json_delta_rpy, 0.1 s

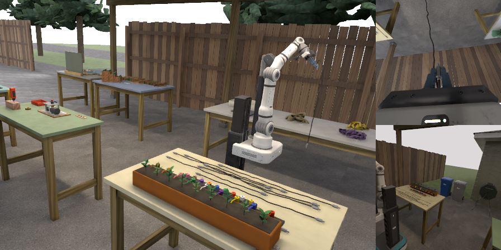R 286 263 689, 72 -5 -70, 8 100 1, 14. Base. Camera 810 -2023 816, -57 77 -29, 79 60 6

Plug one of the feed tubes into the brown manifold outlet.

{"arm": {"position": {"x": 0.7, "y": 0.0, "z": -0.1}, "grip": 0.00}, "base": {"forward": 12.6, "left": -0.1, "turn_left": 0.2}}
